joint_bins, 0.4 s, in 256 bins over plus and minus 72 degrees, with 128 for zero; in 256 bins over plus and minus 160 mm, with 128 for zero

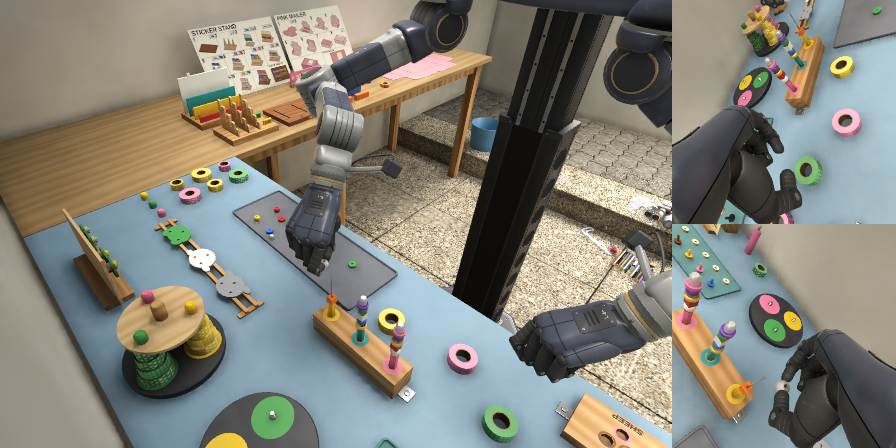R joints 25 65 -79 81 46 -62 30, 588 -27 958, 2 1 -100, 90 45 2, 3, tips 18 33 107, 19 59 108, 6 44 67, -10 41 60, -22 41 54. L joints 80 63 -84 90 89 -67 -45, 471 321 942, 1 -2 -100, -66 75 -2, 11, tips 18 -29 106, 17 -65 108, 7 -44 74, -10 -40 66, -22 -39 60. Torso joints 631. Base. Camera 907 356 1444, -53 -58 -62, -74 67 0

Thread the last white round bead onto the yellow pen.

124 129 129 125 128 127 129 0 128 128 128 128 128 128 128 128 128 128 128 128 128 128 128 128 128 128 128 128 128 128 29 128 128 128 128 128 128 128 128 128 128 128 128 128 128 128 128 128 128 128
